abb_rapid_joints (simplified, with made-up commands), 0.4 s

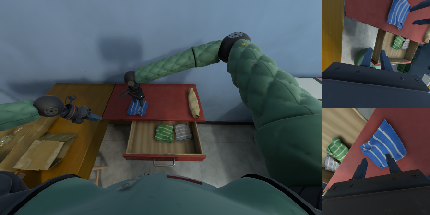R joints 91 11 -110 103 86 -71 -51, 633 167 850, 0 0 -100, 59 80 0, 53. L joints 62 96 -84 142 80 -46 48, 461 367 911, 25 -42 -87, -1 -90 43, 24. Torso joints 681. Base. Head 0 52. Camera 136 6 1433, 62 0 -79, 0 -100 0
T_ROB_R: MoveAbsJ [91.4,10.7,-109.8,102.9,86.3,-70.6,-50.9], v10, fine, tool0;
T_ROB_R: g_MoveTo 53.2;
T_ROB_L: MoveAbsJ [62.0,95.6,-84.2,141.8,80.4,-45.5,48.0], v10, fine, tool0;
T_ROB_L: g_MoveTo 23.7;
Set_torso [681.1];
Set_base [0.0,0.0,0.0];
Set_head [-0.1,51.6];

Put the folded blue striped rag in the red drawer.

T_ROB_R: MoveAbsJ [90.3,6.8,-109.9,98.1,86.6,-70.0,-67.7], v100, fine, tool0;
T_ROB_R: g_MoveTo 56.2;
T_ROB_L: MoveAbsJ [61.6,95.4,-84.6,141.7,79.6,-45.1,48.2], v10, fine, tool0;
Set_torso [686.7];
Set_base [0.0,0.1,0.0];
Set_head [0.1,51.5];
